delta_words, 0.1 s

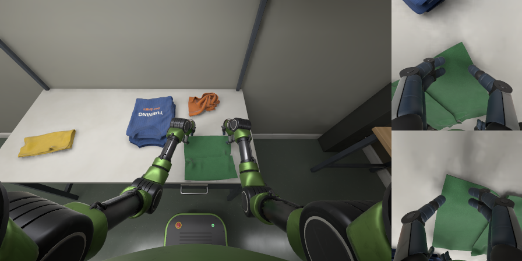R 192 863 501, 0 100 0, 37 0 -93, 43, tips 0 -30 146, 12 30 146, -12 29 147. L -41 864 499, 0 100 0, 53 0 85, 42, tips 0 30 145, 12 -29 147, -12 -29 147. Base. Head 0 57. Camera 1705, 0 84 54, 100 0 0

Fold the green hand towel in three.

R right 2 down 21 tipaway 0 open 1t500500500i500500500m500499500 L left 1 down 22 near 1 tipaway 0 open 1t500500500i500500500m500500500
